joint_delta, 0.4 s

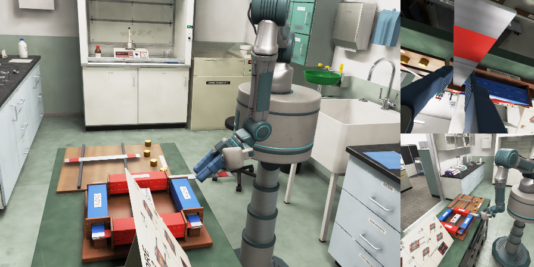R joints -79 63 126 50 -53 10, 266 427 948, 68 29 -67, -39 92 1, 29. Torso joints 415. Base. Camera 172 1477 1492, 9 -93 -35, -99 -12 6

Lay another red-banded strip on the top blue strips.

R533515470484486478471
